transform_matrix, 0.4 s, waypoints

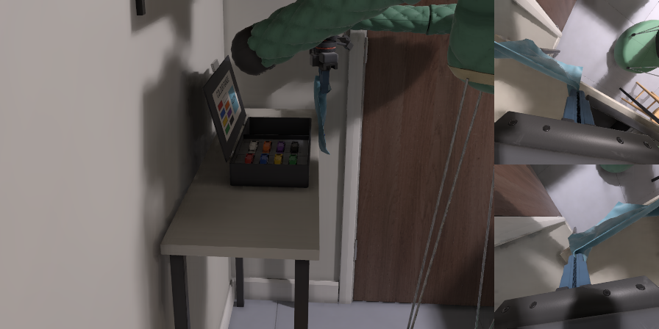R 810 -343 137, -1 0 -100, -31 95 1, 3. L 701 -198 137, 0 0 -100, -81 59 0, 3. Base. Camera -382 1341 593, 63 -69 -35, -74 -67 -2
right matrix: -0.950 -0.313 -0.014 0.810 -0.313 0.950 0.003 -0.343 0.012 0.007 -1.000 0.137; gripper: 0.003
left matrix: -0.590 -0.807 0.001 0.701 -0.807 0.590 -0.001 -0.198 0.000 -0.001 -1.000 0.137; gripper: 0.003
base: 0.000 0.000 0.000

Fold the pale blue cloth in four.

right matrix: -0.949 -0.314 -0.005 0.886 -0.314 0.949 -0.002 -0.287 0.005 -0.001 -1.000 0.117; gripper: 0.000
left matrix: -0.590 -0.807 0.001 0.777 -0.807 0.590 0.000 -0.140 -0.001 -0.001 -1.000 0.118; gripper: 0.005
base: 0.000 0.000 -0.001
